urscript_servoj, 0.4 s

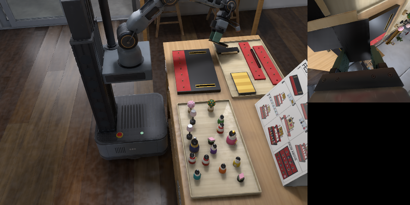R joints -5 42 72 -26 95 12, 540 -41 120, -41 -48 -78, 7 -86 50, 57. Torso joints 349. Base. Camera 170 -1308 962, 0 70 -72, 100 -6 -6
servoj([-0.0891, 0.7366, 1.2552, -0.4598, 1.6645, 0.2104])
rq_move(100)
set_torso([0.349])
set_base([0.000, 0.000, 0.0000])

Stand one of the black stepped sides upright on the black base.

servoj([-0.2242, 0.7214, 1.3830, -0.7751, 1.7697, -0.2078])
rq_move(127)
set_base([0.000, 0.000, -0.0002])
